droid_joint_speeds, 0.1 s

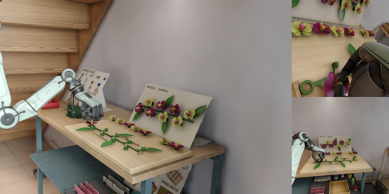R joints -21 4 124 -28 -100 38, 533 82 68, 0 0 -100, 87 -49 0, 1, tips 22 40 129, 25 67 131, 8 54 76, -13 52 67. Torso joints 631. Camera 424 -1309 481, 26 95 -19, 96 -26 5

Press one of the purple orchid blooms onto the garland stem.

[0.02, -0.05, -0.03, 0.01, 0.07, 0.02, 1.00, 0.000, 0.000, 0.000, 0.000, 0.000, 0.000, 0.000, 0.000, 0.000, 0.000, 0.000, 0.000, 0.000]
